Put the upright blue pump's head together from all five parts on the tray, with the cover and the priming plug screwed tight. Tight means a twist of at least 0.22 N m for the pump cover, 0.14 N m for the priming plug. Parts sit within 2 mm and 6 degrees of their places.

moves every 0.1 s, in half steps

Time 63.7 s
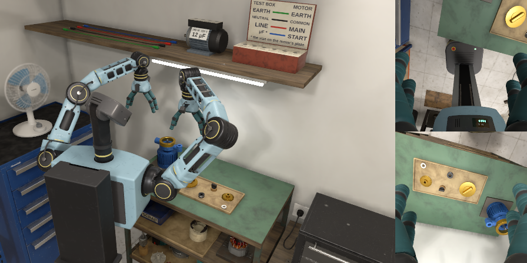C528 R496659559500600500404500529112t519434631i519566631m481566631r481434631e522630492 L442659609500600500596500471112t519566631i519434631m481434631r481566631e384630566

R496498498 L496500498
R496500498
hold
Re506492501 Le494488502
R499500498e507484499 L498500497e490478503
Re512478498 Le485468504
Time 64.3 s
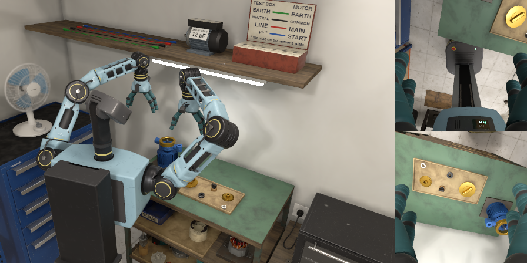C528 R496660559500600500404500529112t519434631i519566631m481566631r481434631e522629492 L442659609500600500596500471112t519566631i519434631m481434631r481566631e383628566

Re513474497 Le484462505
Re513470497 Le484458505
R496500498e513466497 L497500500e484454505
Re516464498 Le483452508
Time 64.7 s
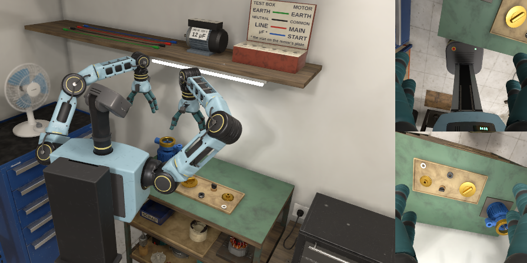C528 R496660559500600500404500529112t519434631i519566631m481566631r481434631e525624491 L442660609500600500596500471112t519566631i519434631m481434631r481566631e380622567

Re514460499 Le483448508
Re516460500 Le486448508
Re516460500 Le486448508
Re514458502 Le489450509
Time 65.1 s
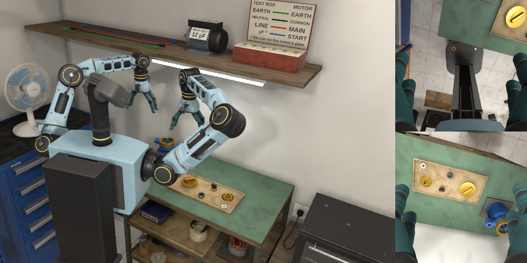C528 R496660559500600500404500529112t519434631i519566631m481566631r481434631e527618491 L442660609500600500596500471112t519566631i519434631m481434631r481566631e378613568

Re514458502 Le490450510
Re512458503 Le492450509
Re512460503 Le495454509
Re511464504 Le495458509
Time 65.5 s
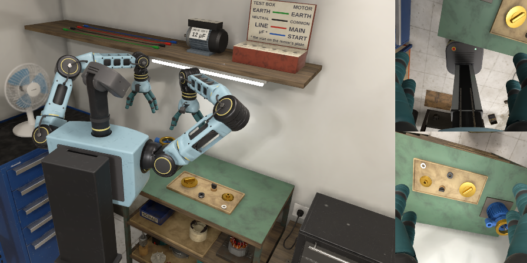C528 R496660559500600500404500529112t519434631i519566631m481566631r481434631e529611491 L442660609500600500596500471112t519566631i519434631m481434631r481566631e377605569

R498496497e508468504 L498498497e496464508
Re507472505 Le498470507
hold
Re502484503 Le499484506
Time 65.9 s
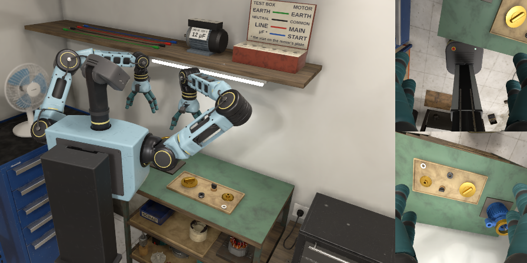C528 R496660559500600500404500529112t519434631i519566631m481566631r481434631e531607491 L442660609500600500596500471112t519566631i519434631m481434631r481566631e376599570

L496496498
L496496498
hold
hold
B500501501
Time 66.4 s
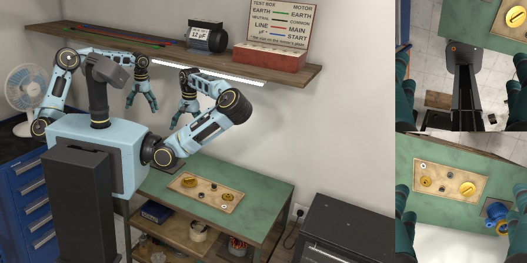C528 R497660559500600500404500529112t519434631i519566631m481566631r481434631e531605491 L442660609500600500596500471112t519566631i519434631m481434631r481566631e376598571

B502505509
B505512522
B507520536
B509527549
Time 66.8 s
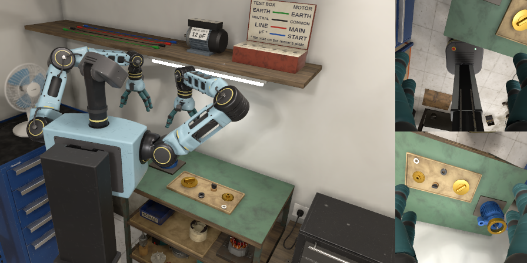C528 R489660566500600500403499523112t519434631i519566631m481566631r481434631e526605501 L432659613500600500597501477112t519566631i519434631m481434631r481566631e367598571

B511533560
B512537567
B513539571
B513540572
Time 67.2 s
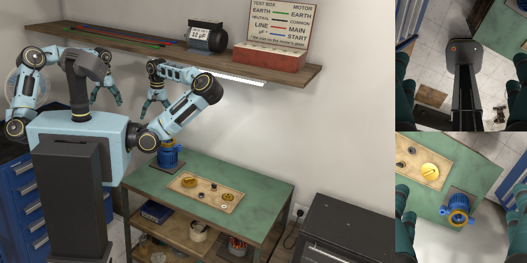C528 R462660586500600500400500507112t519434631i519566631m481566631r481434631e509605531 L398660623500600500600500494112t519566631i519434631m481434631r481566631e339598568

B512539570
B511536565
B510531556
B509524545
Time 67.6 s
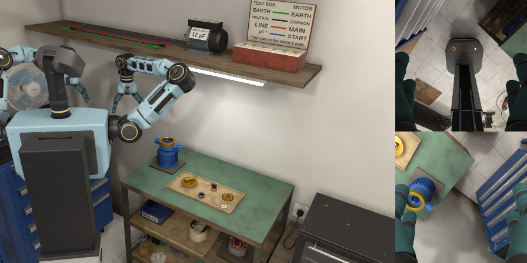C528 R424659604500600500401500484112t519434631i519566631m481566631r481434631e486606557 L353659625500600500599500516112t519566631i519434631m481434631r481566631e312598560

B506517532
B503509517
hold
hold
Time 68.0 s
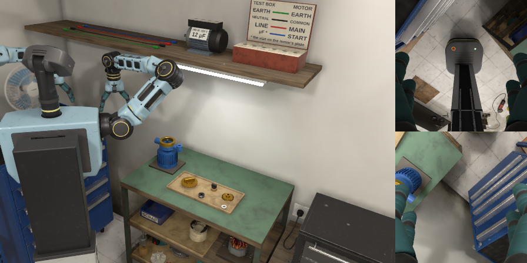C528 R413659607500600500402500478112t519434631i519566631m481566631r481434631e478606564 L341659623501600500598499522112t519566631i519434631m481434631r481566631e304598557

hold
hold
hold
hold
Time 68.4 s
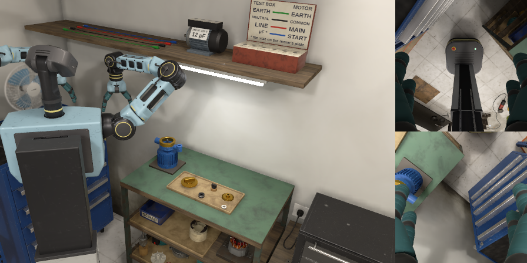C528 R415660607500600500402500478112t519434631i519566631m481566631r481434631e478605564 L343659623500600500598500522112t519566631i519434631m481434631r481566631e304598557

hold
hold
hold
hold
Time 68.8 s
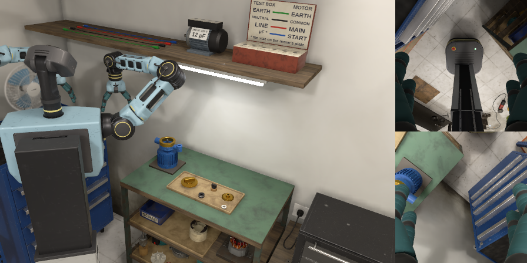C528 R415660607500600500402500478112t519434631i519566631m481566631r481434631e478605564 L343659623500600500598500522112t519566631i519434631m481434631r481566631e304598557

hold
hold
E498500
E483499
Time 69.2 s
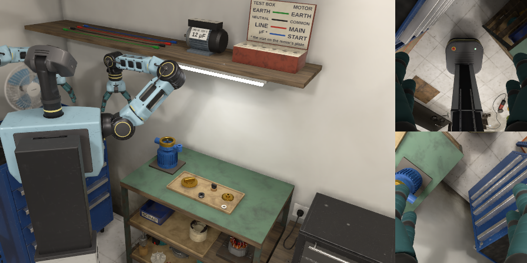C528 R414660607500600500402500478112t519434631i519566631m481566631r481434631e478605564 L342659623500600500598500522112t519566631i519434631m481434631r481566631e304598557

E454496
E419494
E390492
E373490
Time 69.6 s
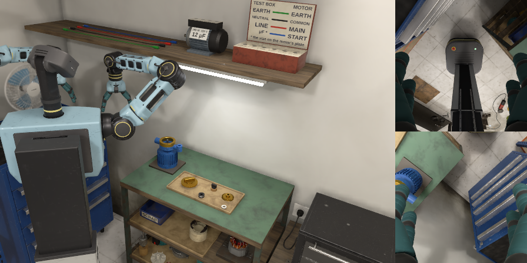C528 R415660607500600500402500478112t519434631i519566631m481566631r481434631e478605564 L343659623500600500598500522112t519566631i519434631m481434631r481566631e304598557

E372490
E386491
E415494
E450496
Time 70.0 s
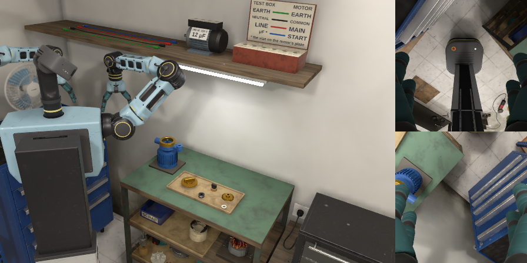C528 R415660607500600500402500478112t519434631i519566631m481566631r481434631e478605564 L343659623500600500598500522112t519566631i519434631m481434631r481566631e304598557

hold
hold
hold
hold
hold
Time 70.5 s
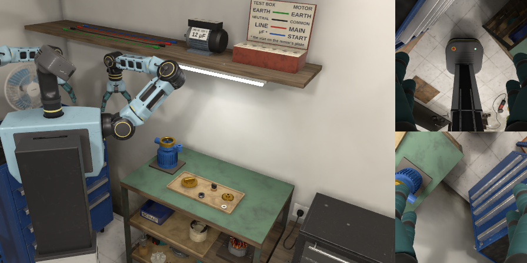C528 R415660607500600500402500478112t519434631i519566631m481566631r481434631e478605564 L343659623500600500598500522112t519566631i519434631m481434631r481566631e304598557

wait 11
R498502499502498501500
R495506504502494504500
R493512512503488507500
R490520520507482509500e501504505
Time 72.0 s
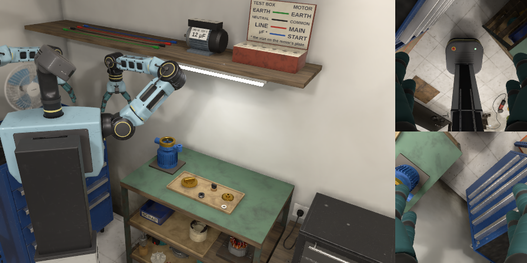C528 R414661608498600501403498474112t519434631i519566631m481566631r481434631e479606565 L343659623500600500598500522112t519566631i519434631m481434631r481566631e304598557

R488528528509474512500e503506507
R486536536514466515500e506510506
R483542544517458518500e509514508
R481550551523452521500e510518511
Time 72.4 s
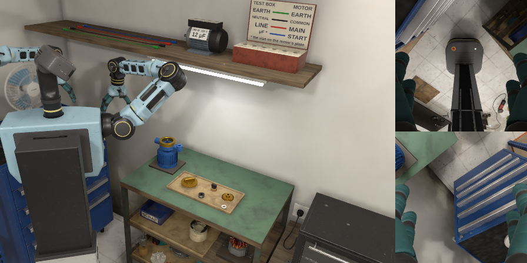C528 R411667615488599507411493456112t519434631i519566631m481566631r481434631e480608566 L343659623500600500598500522112t519566631i519434631m481434631r481566631e304598557

R479556555529444522500e513522510
R478560559535438523500e516526512
R478564559542430523500e517530510
R477566558550426521500e519532511
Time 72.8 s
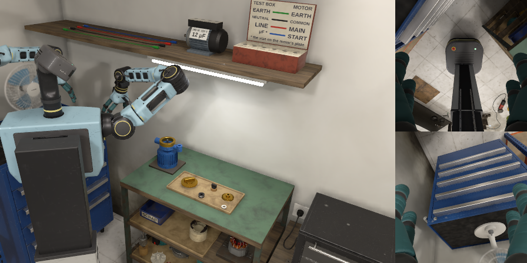C528 R408677625472594517433494426112t519434631i519566631m481566631r481434631e482611568 L343659623500600500598500522112t519566631i519434631m481434631r481566631e304598557

R476568556559420519500e519536511
R475566550567416517500e520538510
R474566543576412513500e520540510
R474562531586412512500e521542508
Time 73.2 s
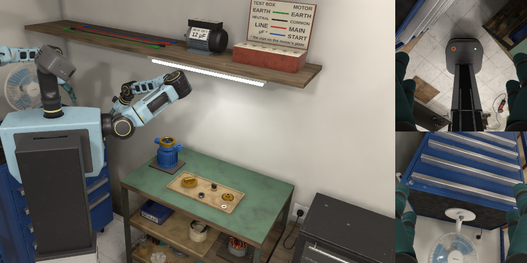C528 R403688634451582531474521406112t519434631i519566631m481566631r481434631e485617570 L343659623500600500598500522112t519566631i519434631m481434631r481566631e304598557

R475556518594412510500e522544506
R476548502604414509500e523546504
R476540486615420506500e521548503
R477528468623428504500e524550498
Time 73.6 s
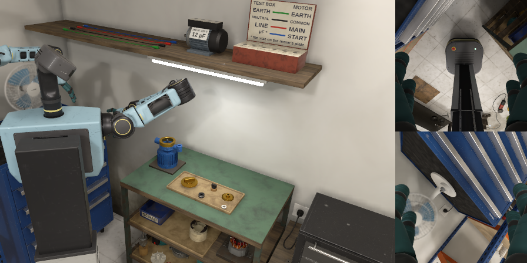C528 R399696636429556543514571431112t519434631i519566631m481566631r481434631e488625571 L343659623500600500598500522112t519566631i519434631m481434631r481566631e304598557

R482514449631436504500e520552498
R486498431637448505500e522554495
R493482414640460507500e521556492
R504464400644476509500e522558487
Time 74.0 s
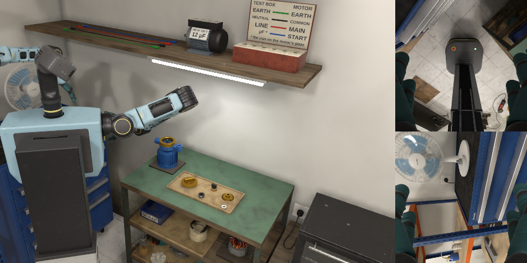C528 R396695625415518549523597504112t519434631i519566631m481566631r481434631e492632570 L343659623500600500598500522112t519566631i519434631m481434631r481566631e304598557

R518448389644494512500e520558486
R534434381643514514500e520556482
R554422376639536518500e520560479
R574416374630558517500e518562474
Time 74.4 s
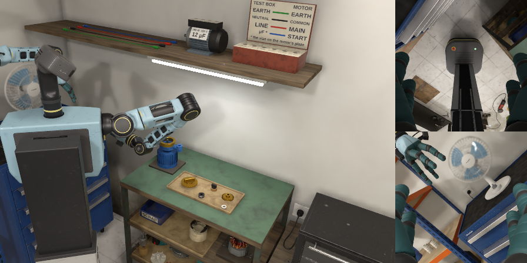C528 R403683607419471552522566571112t519434631i519566631m481566631r481434631e495640567 L343659623500600500598500522112t519566631i519434631m481434631r481566631e304598557

R599426375612576516500
R614472377574582500500
R609544388517564480500e511522474
R598608395464538462500e506502483
